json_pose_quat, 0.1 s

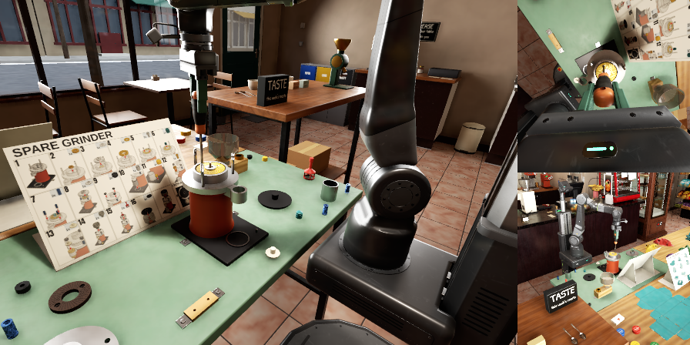R 476 181 364, 0 0 -100, 94 -33 0, 31. Base. Camera -53 606 515, 56 -71 -43, -77 -64 5
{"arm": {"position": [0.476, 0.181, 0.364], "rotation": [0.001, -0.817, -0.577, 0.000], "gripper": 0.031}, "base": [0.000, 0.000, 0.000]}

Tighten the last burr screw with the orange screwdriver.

{"arm": {"position": [0.477, 0.179, 0.364], "rotation": [0.001, -0.935, -0.354, 0.000], "gripper": 0.022}}
